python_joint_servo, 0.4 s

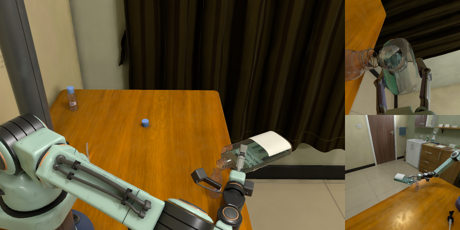R joints 23 88 37 101 -49 10 -5, 356 279 842, 10 99 -4, 4 3 100, 48. Camera 316 -338 1350, -18 82 -54, 98 21 1
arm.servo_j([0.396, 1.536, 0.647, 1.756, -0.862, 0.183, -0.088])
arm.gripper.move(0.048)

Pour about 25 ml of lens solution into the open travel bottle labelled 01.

arm.servo_j([0.397, 1.550, 0.647, 1.748, -0.884, 0.191, -0.116])
arm.gripper.move(0.038)
